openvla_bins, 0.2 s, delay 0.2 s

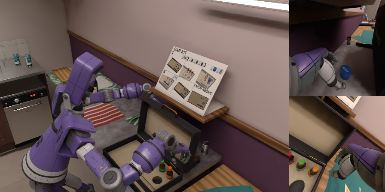R 173 328 1243, 0 88 48, 84 -26 47, 29, tips 15 25 124, 21 69 126, 4 69 125, -12 69 122. L 104 144 1742, -8 100 -2, -99 -8 13, 72, tips 15 -3 124, 21 -90 126, 4 -90 125, -13 -91 122. Base. Camera 1077, 0 -88 -48

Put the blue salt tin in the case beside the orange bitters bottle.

128 128 128 128 128 128 75 128 128 128 128 128 128 128 128 128 128 128 128 130 130 128 129 128 127 191 128 128 128 128 128 128 128 128 128 128 128 128 128 128 128
